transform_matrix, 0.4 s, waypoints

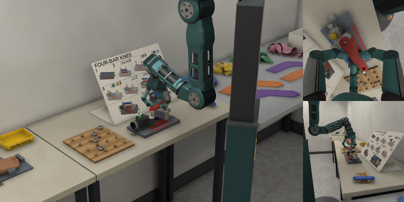R 266 -175 104, 0 0 -100, 4 100 0, 30, tips 0 -24 135, 22 13 136, -19 11 135. Base. Camera -185 1736 1052, 22 -88 -42, -97 -24 -1
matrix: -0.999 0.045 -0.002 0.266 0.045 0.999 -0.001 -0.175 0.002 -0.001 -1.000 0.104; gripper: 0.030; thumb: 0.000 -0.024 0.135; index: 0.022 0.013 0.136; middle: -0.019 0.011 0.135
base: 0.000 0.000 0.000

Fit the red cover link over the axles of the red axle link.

matrix: -0.998 0.062 0.025 0.266 0.062 0.998 -0.003 -0.176 -0.025 -0.002 -1.000 0.097; gripper: 0.015; thumb: 0.000 -0.022 0.134; index: 0.014 0.009 0.133; middle: -0.014 0.008 0.132
